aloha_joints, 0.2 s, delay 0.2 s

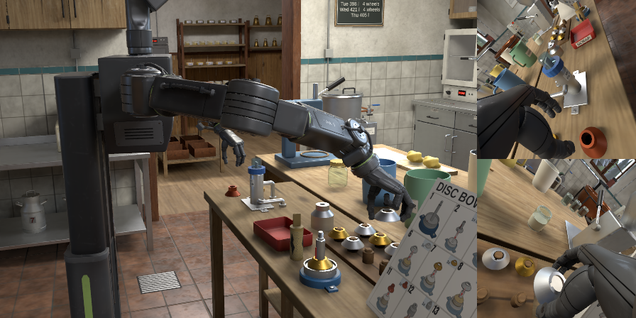R joints 89 54 -108 94 51 -55 73, 600 -302 156, 0 -1 -100, 96 -26 0, 53, tips 12 6 105, 20 71 105, 5 71 105, -8 33 49, -18 33 44. L joints 64 107 -98 115 123 -32 -66, 320 422 122, 0 0 -100, -71 71 0, 44, tips 13 -11 105, 20 -68 106, 5 -68 105, -9 -34 56, -18 -33 50. Torso joints 839. Base. Camera 157 -1349 546, 10 97 -23, 99 -11 -2
[1.120, 1.859, -1.716, 2.002, 2.150, -0.553, -1.147, 0.55, 0.013, -0.011, 0.105, 0.020, -0.068, 0.106, 0.005, -0.068, 0.105, -0.009, -0.034, 0.056, -0.018, -0.033, 0.050, 1.555, 0.948, -1.880, 1.639, 0.884, -0.961, 1.270, 0.66, 0.012, 0.006, 0.105, 0.020, 0.071, 0.105, 0.005, 0.071, 0.105, -0.008, 0.033, 0.049, -0.018, 0.033, 0.044, 0.839, 0.000, 0.000, 0.000]

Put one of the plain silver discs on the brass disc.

[1.120, 1.860, -1.715, 2.003, 2.149, -0.553, -1.145, 0.55, 0.013, -0.011, 0.105, 0.020, -0.068, 0.106, 0.005, -0.068, 0.105, -0.009, -0.034, 0.056, -0.018, -0.033, 0.051, 1.619, 1.187, -1.889, 1.857, 1.159, -0.727, 0.586, 0.48, 0.013, 0.015, 0.105, 0.020, 0.067, 0.105, 0.005, 0.067, 0.104, -0.009, 0.034, 0.048, -0.018, 0.034, 0.043, 0.839, 0.000, 0.000, 0.000]
